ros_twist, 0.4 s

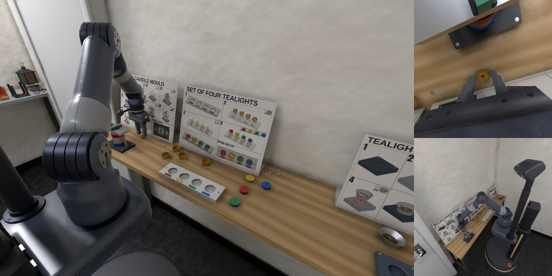R 479 319 30, -1 -2 -100, 6 100 -2, 39. Base. Camera -91 -452 535, 73 46 -51, 54 -84 1

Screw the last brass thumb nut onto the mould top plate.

twist: {linear: {x: 0.002, y: -0.002, z: -0.028}, angular: {x: 0.00, y: -0.01, z: -0.06}}
gripper: {position: 0.039}
cmd_vel: {linear: {x: 0.000, y: 0.000}, angular: {z: 0.000}}
